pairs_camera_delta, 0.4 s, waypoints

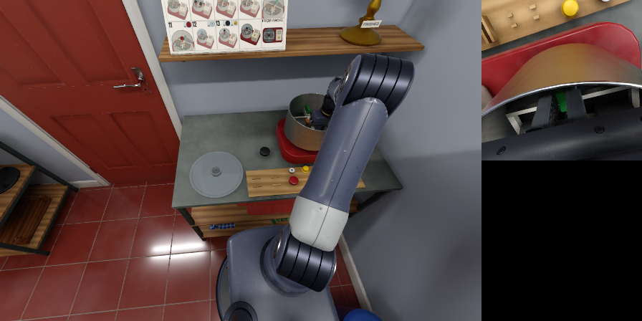R 346 -118 819, 2 56 83, -100 7 -3, 13. Base. Camera 773, 0 -57 -82

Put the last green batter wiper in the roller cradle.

position x=+1 y=+0 z=+3 rotation rx=+0.4 ry=-0.1 rz=+0.0 grip=-13
